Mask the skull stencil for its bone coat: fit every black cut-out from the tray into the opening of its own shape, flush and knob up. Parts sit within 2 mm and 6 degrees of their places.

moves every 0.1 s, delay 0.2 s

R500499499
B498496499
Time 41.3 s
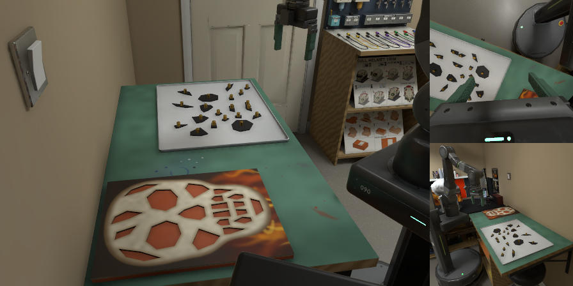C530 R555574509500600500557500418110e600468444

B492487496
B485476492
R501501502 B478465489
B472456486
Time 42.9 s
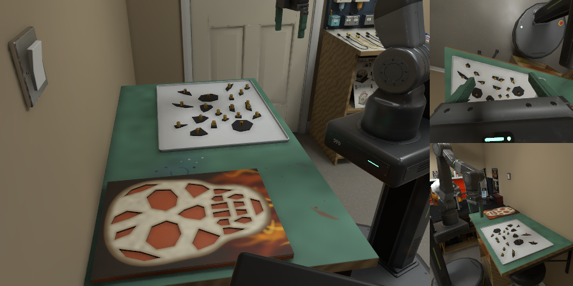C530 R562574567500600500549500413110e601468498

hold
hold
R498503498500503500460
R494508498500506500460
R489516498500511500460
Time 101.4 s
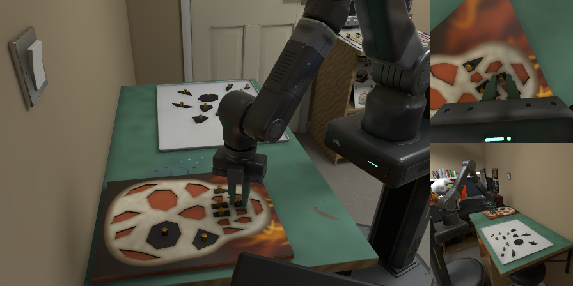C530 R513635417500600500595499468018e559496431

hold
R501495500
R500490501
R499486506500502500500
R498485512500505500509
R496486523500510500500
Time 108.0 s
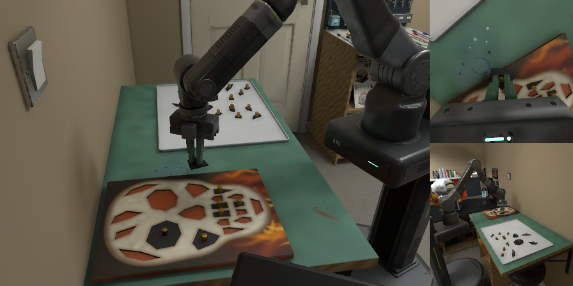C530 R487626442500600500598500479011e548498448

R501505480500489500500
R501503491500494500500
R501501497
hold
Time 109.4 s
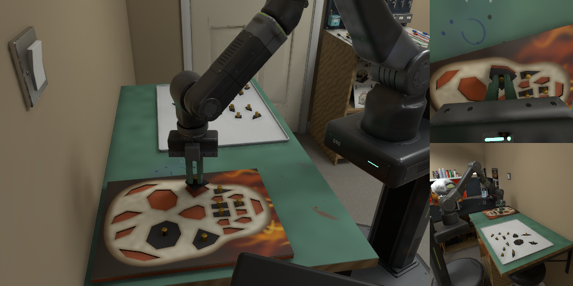C530 R488629432501600500600499498011e547501442

R501507500
R500510500
R500509500500500501500
R501506500
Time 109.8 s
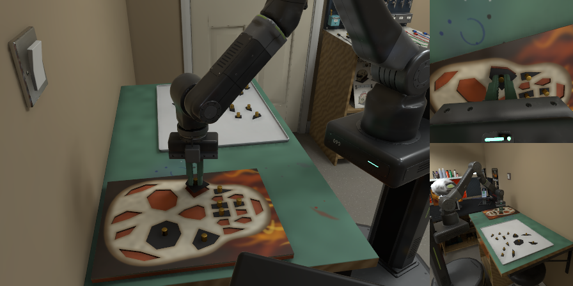C530 R488632432501600500600499498011e546502441

R501504500
R501502500
hold
hold
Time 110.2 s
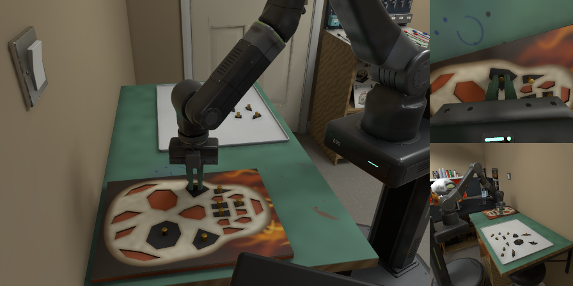C530 R488634432500600500600500498011e545503441

R501500500500500500510
R501500500500500500507
hold
hold
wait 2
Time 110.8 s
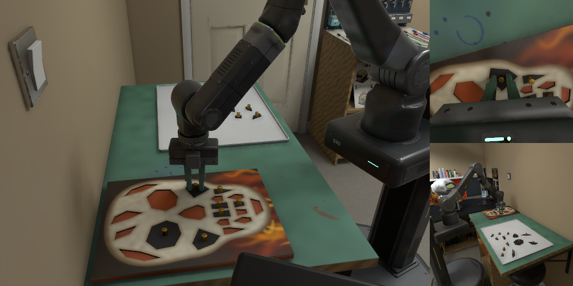C530 R488635432500600500600500498018e545504441

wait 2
R501495500
R501490501
R502486506
R504485513500499500509
R508485523
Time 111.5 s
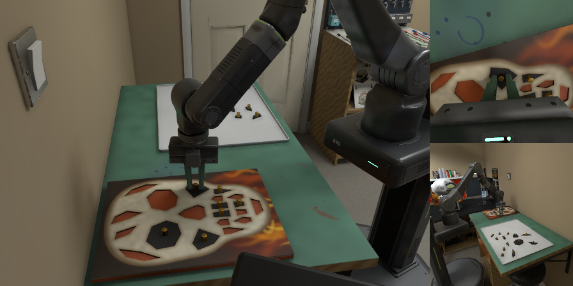C530 R488632432500600500600500498018e547501442

R512487534500498500500
R516489547500497500500
R519493557500497500500
R520496562500497500500
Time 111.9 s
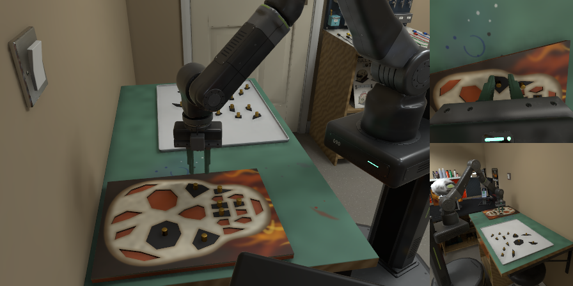C530 R491626444500600500600500501027e550494451

R520498563500496500500
R521499563500496500500
R521500563501497500500
R521500563501497500500
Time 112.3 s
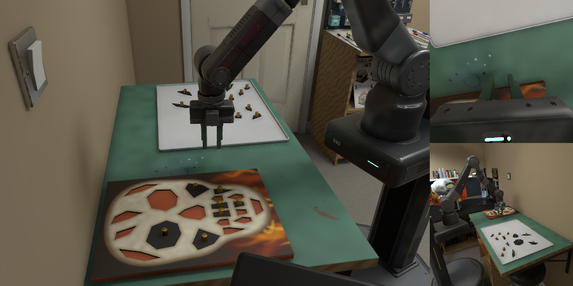C530 R500625471500600499600500506027e552489466

R521500563501496500500
R521502563501496500500
R521504562501496500500
R521507561501497500500
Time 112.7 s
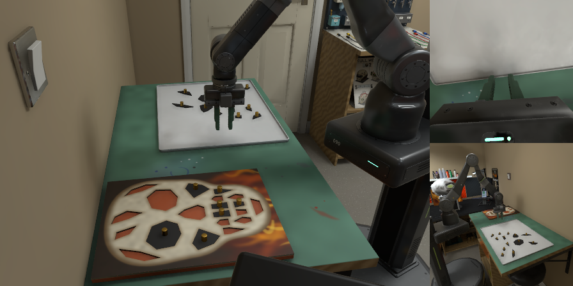C530 R508625499500600499599500512027e553488482

R520508559501497500500
R516508551501497500500
R513508540501497500500
R509506527
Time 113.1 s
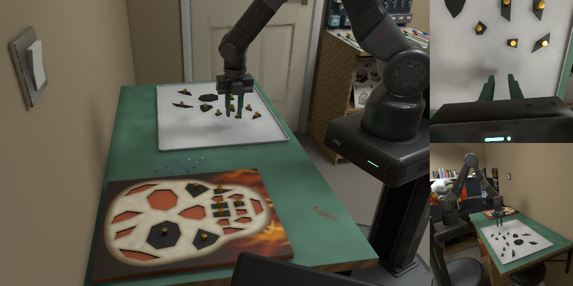C530 R516628525500600500599500517027e554490498

R506503516
R503501507
hold
hold
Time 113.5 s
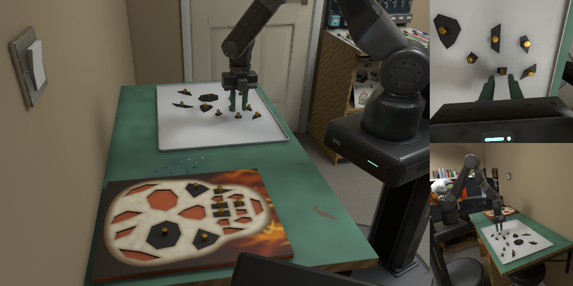C530 R520631536500600500598500519027e554492504

hold
hold
hold
R500499499
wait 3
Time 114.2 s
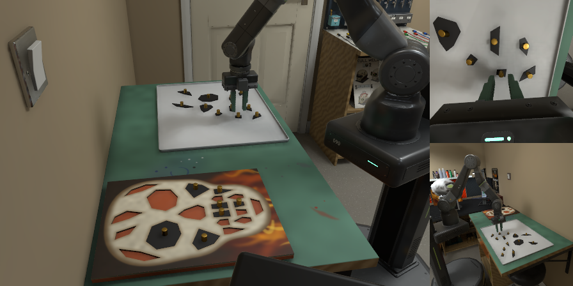C530 R519631536500600500598500519027e554492504

R501505499
R501511500
R501512500
R501510500500500500473
R501506499
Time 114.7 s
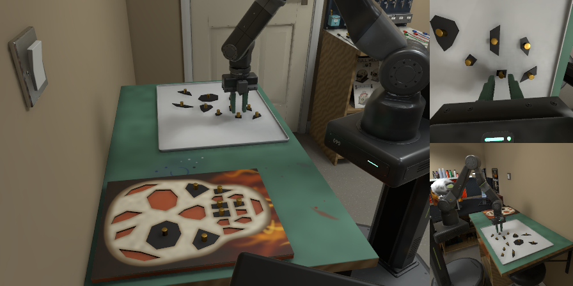C530 R519634536500600500598500519027e551494505

R500503500
hold
hold
hold
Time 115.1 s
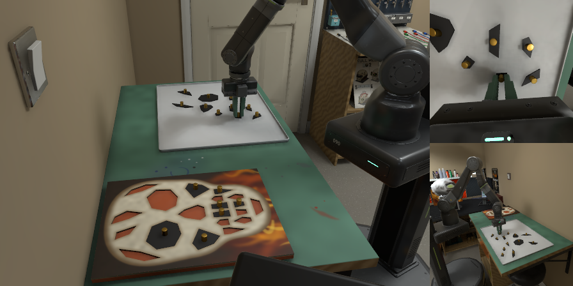C530 R519636536500600500598500519011e550495505

R501494499
R501487499
R501482495500503500500
R500480489500507500500
R500480478500514500500
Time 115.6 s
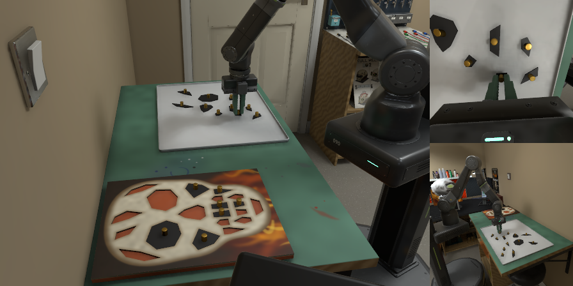C530 R519632535500600500599500517011e553492504

R499482468500521500500
R498486458500528500500
R498491451499533500500
R498495446499536500500
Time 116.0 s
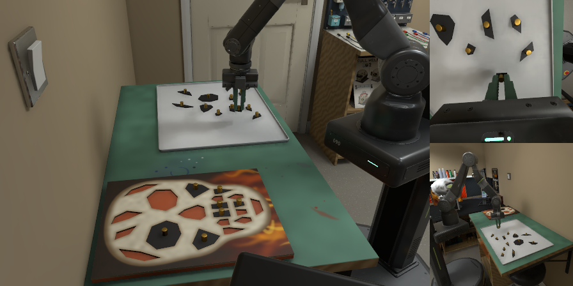C530 R519624522500600501599500486011e558486494

R498498445499538500500
R498499444500539500500
R498499444500539500500
R498500444499538500500
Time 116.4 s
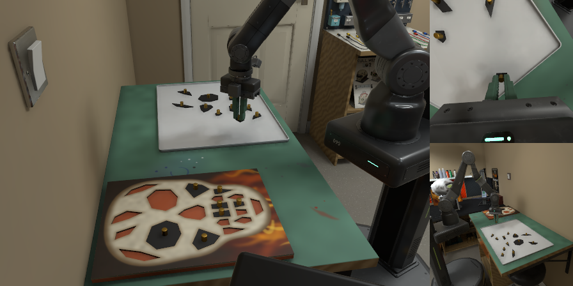C530 R518623498500600501576500435011e559484480

R498500444499538500500
R498500444499538500500
R498499444499539501500
R498499444499539501500
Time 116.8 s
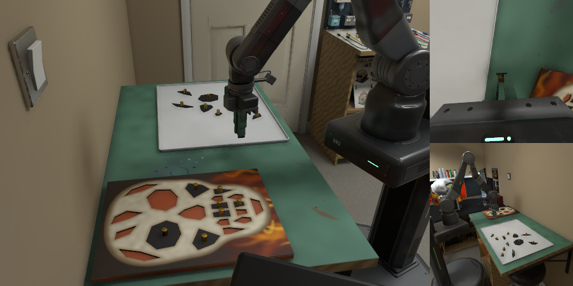C530 R517623474501600500529500404011e560483465

R498500444499538500500
R497500444499538500500
R497500444499539500500
R497502444499539500500
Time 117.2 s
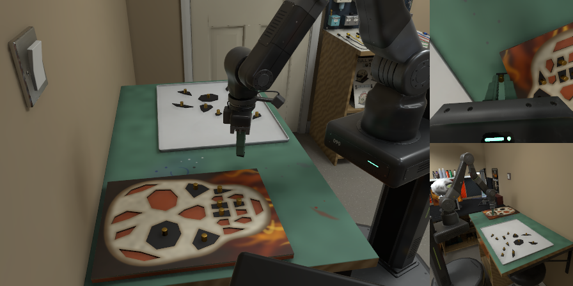C530 R516623450500600500472500404011e563485452

R498505445499538500500
R498507448500536500500
R498509452500533500500
R498509461499527500500
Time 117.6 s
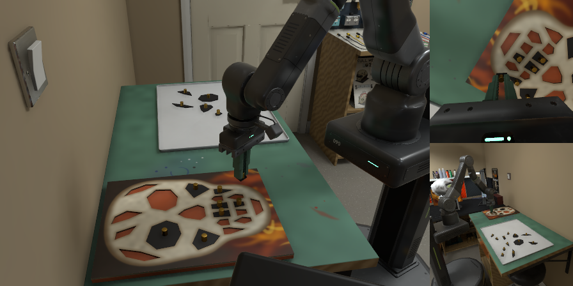C530 R515625426500600501424501435011e563489438

R499507471499521501500
R500505483499513501500
R500503491499506500500
hold
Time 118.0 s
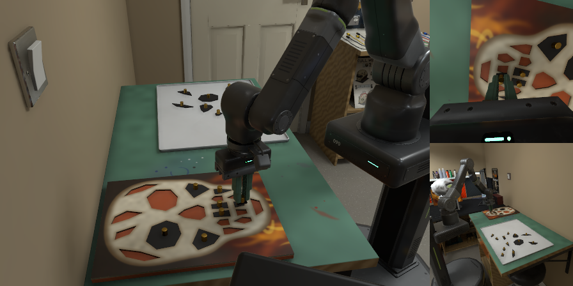C530 R514629412500600500408500462011e563493430

R500500500500501500500
hold
hold
hold
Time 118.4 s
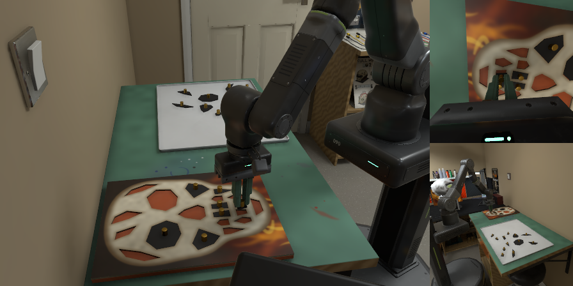C530 R514629411500600500407500464011e563494430

R501499501
hold
R501499502
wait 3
R501503500
R501508500
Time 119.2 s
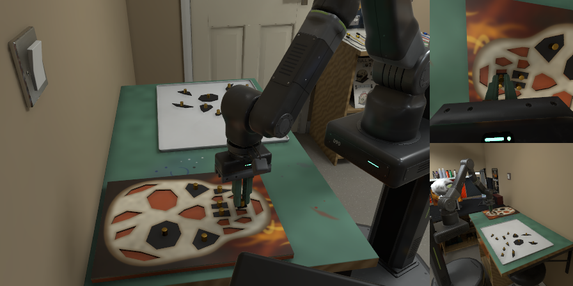C530 R514629412500600500407500464011e563494430

R501510500
R501509501
R501506501
R501504501
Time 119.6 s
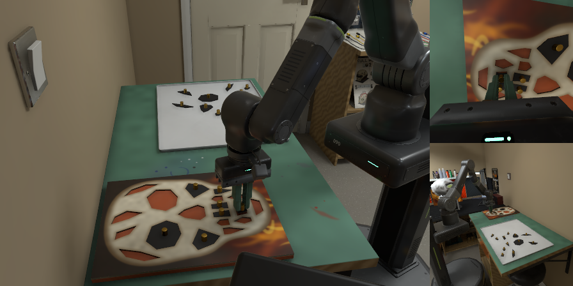C530 R515633412500600500407500464011e561496428

hold
hold
R500500500500500500510
R500500500500500500507
hold
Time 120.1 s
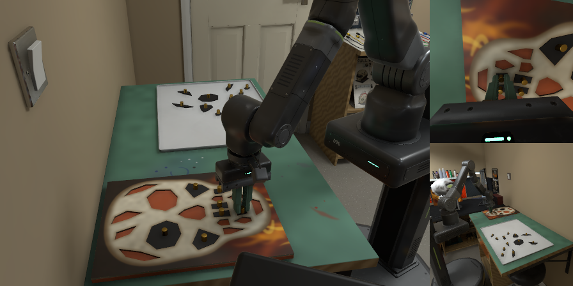C530 R515634412500600500407500464011e560497428

hold
hold
R501499501
hold
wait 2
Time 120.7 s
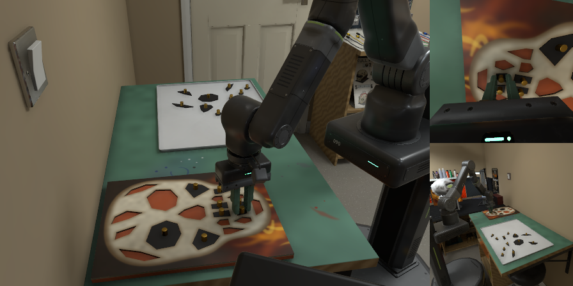C530 R515634412500600500407500464018e560497428

hold
R501495500
R501490501
R502486507500502500500
R503485514500504500509
R504486525500507500500
R507487537500511500500
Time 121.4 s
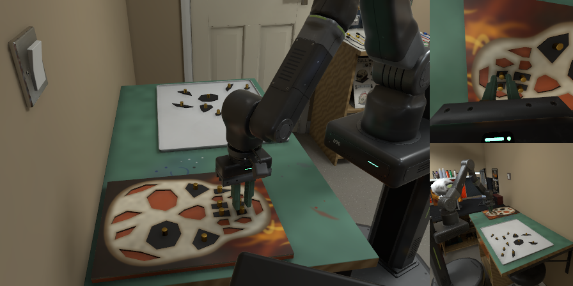C530 R515630413500600500406500466018e563493431

R510490551500515500500
R511493561500518500500
R512496566500520500500
R513499567500521500500
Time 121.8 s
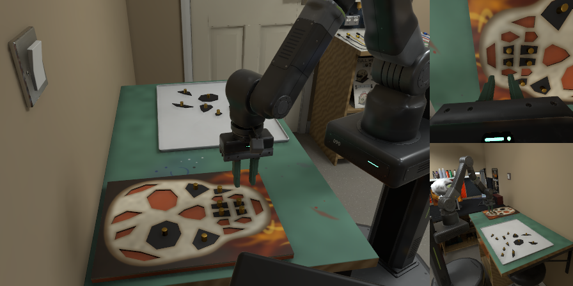C530 R518625432500600500401500484027e564486444

R513500568501520500500
R513499568501520500500
R513499568501521500500
R513500569501521500500
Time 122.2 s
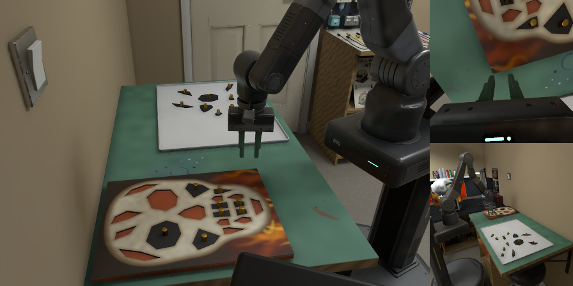C530 R523625461500600499401500515027e563482460

R512500569501520500500
R512500568501520500500
R513502568501520500500
R513505568501520500500
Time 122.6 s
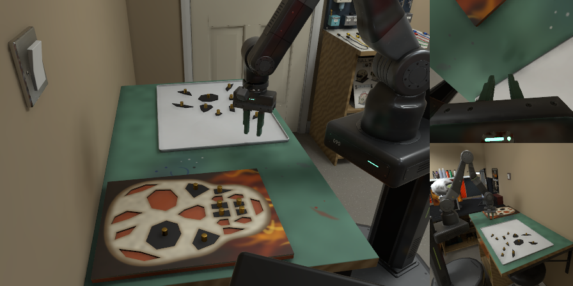C530 R528625491500600499410500545027e562481478

R512507567501520500500
R511509564501519500500
R510509555501516500500
R508508544501513500500
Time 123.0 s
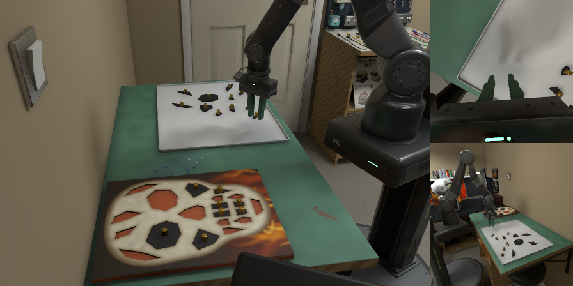C530 R533627520500600499428501569027e561485497

R506505529502509500500
R503503518501505500500
R501501508501502500500
hold
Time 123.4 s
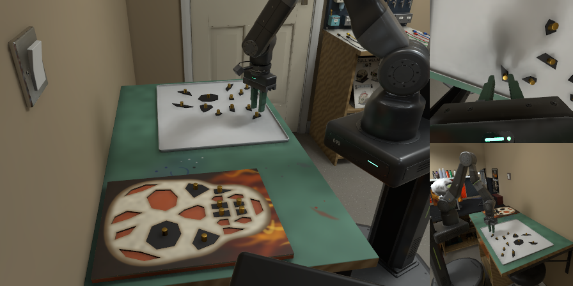C530 R536630537500600500441500581027e560488507

hold
R501500499
hold
R501503500
